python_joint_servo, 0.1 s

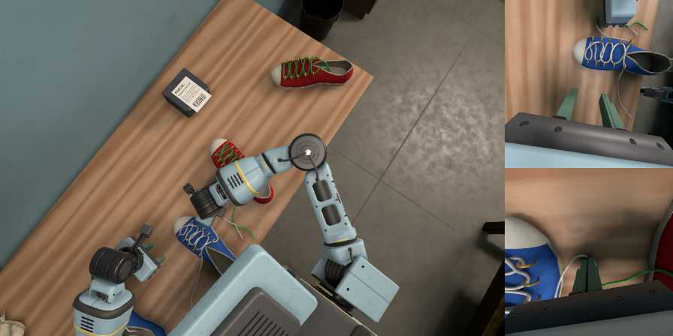R joints 137 39 -111 109 98 -75 56, 486 -175 18, -2 0 -100, 19 -98 -1, 1. L joints 127 16 -74 81 102 -101 -28, 529 24 165, -12 -18 -98, -99 12 10, 40. Torso joints 315. Base. Camera 350 -181 1175, 10 -16 -98, -80 -60 1
right.servo_j([2.391, 0.679, -1.945, 1.909, 1.704, -1.308, 0.986])
right.gripper.move(0.001)
left.servo_j([2.210, 0.278, -1.291, 1.413, 1.772, -1.758, -0.492])
left.gripper.move(0.040)
torso.move(0.315)
base.move(0.000, 0.000, 0.000)

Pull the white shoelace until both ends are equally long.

right.servo_j([2.385, 0.677, -1.947, 1.901, 1.701, -1.307, 0.980])
right.gripper.move(0.018)
